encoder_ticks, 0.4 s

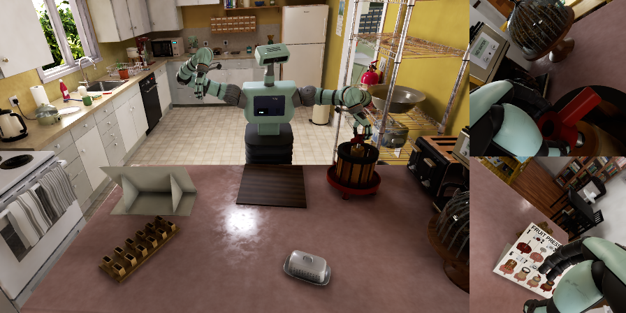R joints 138 103 -88 116 141 -122 98, 354 -346 458, 0 0 -100, 95 -30 0, 34, tips 13 16 104, 20 62 105, 5 63 105. L joints 62 80 -35 103 103 -123 112, 502 411 287, 0 0 -100, -76 -65 0, 29, tips 13 -19 104, 20 -60 105, 6 -61 105. Torso joints 322. Base. Camera 1707 -44 879, -86 -10 -50, -8 100 -5
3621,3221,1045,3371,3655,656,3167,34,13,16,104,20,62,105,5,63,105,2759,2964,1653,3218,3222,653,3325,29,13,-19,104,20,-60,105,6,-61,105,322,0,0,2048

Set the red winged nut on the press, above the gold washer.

3621,3222,1045,3371,3655,656,3167,34,13,16,104,20,62,105,6,63,105,2739,2963,1654,3227,3203,672,3323,14,15,-43,97,19,-48,102,5,-49,101,322,0,0,2048
